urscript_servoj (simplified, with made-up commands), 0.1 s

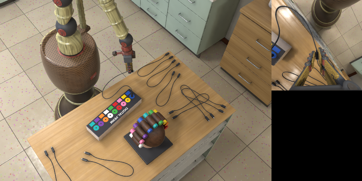R joints -17 4 32 121 1 18 -22, 423 121 927, 8 3 -100, -62 78 -3, 12. Torso joints 260. Base. Camera 1103 -831 2437, -30 46 -83, 82 58 2
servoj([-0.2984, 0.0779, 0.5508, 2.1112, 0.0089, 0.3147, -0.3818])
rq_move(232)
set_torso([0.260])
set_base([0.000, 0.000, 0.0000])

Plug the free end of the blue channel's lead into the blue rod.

servoj([-0.3938, -0.0914, 0.5082, 2.2201, 0.0158, 0.3270, -0.3846])
rq_move(255)
set_base([0.000, 0.000, -0.0001])
